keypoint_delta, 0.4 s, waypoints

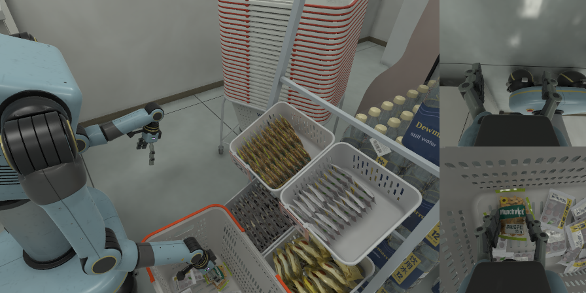R -20 1099 519, 33 94 12, 49 -7 -87, 52. L -338 885 954, -28 95 -17, 53 0 -85, 104. Camera 1149, 0 65 76, 100 0 0

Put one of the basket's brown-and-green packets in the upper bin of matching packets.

R500500499503500493495501509 L500500500
